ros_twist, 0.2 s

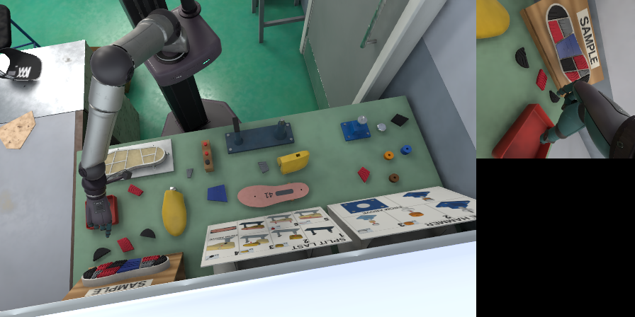R 430 -534 925, -10 -42 -90, 97 -24 0, 64, tips 15 -7 124, 15 101 125, 6 44 74, -10 40 66, -22 39 60. Base. Camera 878 -188 1999, -32 15 -93, 56 83 -6

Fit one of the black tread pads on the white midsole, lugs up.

twist: {linear: {x: 0.142, y: -0.146, z: -0.006}, angular: {x: 0.29, y: -0.07, z: 0.16}}
gripper: {position: 0.064}
thumb: {thumb_x: 0.000, thumb_y: 0.000, thumb_z: 0.000}
index: {index_x: 0.000, index_y: 0.000, index_z: 0.000}
middle: {middle_x: 0.000, middle_y: 0.000, middle_z: 0.000}
ring: {ring_x: 0.000, ring_y: 0.000, ring_z: 0.000}
little: {little_x: 0.000, little_y: 0.000, little_z: 0.000}
cmd_vel: {linear: {x: 0.000, y: 0.000}, angular: {z: 0.00}}
